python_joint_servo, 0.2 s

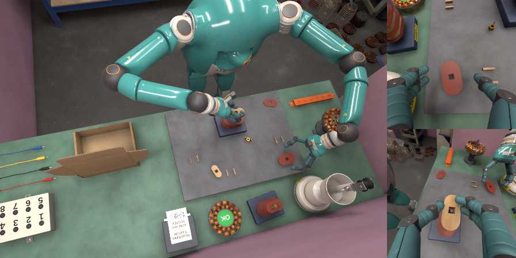R joints 87 82 -55 124 -55 49 -139, 404 -68 167, 0 77 -64, 97 15 19, 24, tips 0 -22 146, 12 14 145, -12 23 147. L joints 98 60 -76 71 -55 65 -161, 615 140 66, 5 -58 -81, -99 7 -11, 86, tips 0 52 146, 12 -51 147, -12 -51 146. Torso joints 437. Base. Camera 742 -404 1062, -31 15 -94, 23 97 8
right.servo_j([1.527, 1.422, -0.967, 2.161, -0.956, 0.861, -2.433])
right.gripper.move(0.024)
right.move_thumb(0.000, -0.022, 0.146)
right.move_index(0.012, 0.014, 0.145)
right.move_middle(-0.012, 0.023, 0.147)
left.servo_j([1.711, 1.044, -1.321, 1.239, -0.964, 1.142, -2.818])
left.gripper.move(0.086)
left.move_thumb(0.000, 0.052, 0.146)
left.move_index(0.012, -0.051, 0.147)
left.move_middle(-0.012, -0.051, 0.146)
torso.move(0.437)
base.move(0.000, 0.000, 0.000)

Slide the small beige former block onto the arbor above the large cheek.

right.servo_j([1.524, 1.418, -0.975, 2.167, -0.975, 0.846, -2.417])
right.gripper.move(0.009)
right.move_thumb(0.000, -0.017, 0.144)
right.move_index(0.012, 0.015, 0.145)
right.move_middle(-0.012, 0.014, 0.145)
left.move_index(0.012, -0.050, 0.147)
